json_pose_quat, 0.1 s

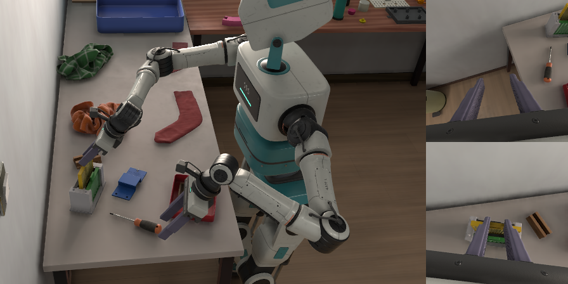R 645 -90 179, 52 -26 -81, -44 -90 0, 29. L 483 335 276, 52 -16 -84, -30 -95 0, 54. Base. Camera 732 1296 1403, -27 -72 -64, -95 30 7
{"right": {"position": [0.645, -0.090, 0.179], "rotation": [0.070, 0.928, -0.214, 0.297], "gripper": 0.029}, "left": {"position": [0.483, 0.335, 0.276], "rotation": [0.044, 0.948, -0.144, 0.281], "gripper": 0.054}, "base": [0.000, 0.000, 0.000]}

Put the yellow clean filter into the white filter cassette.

{"right": {"position": [0.645, -0.091, 0.170], "rotation": [0.070, 0.929, -0.213, 0.295], "gripper": 0.019}, "left": {"rotation": [0.044, 0.948, -0.144, 0.280]}}
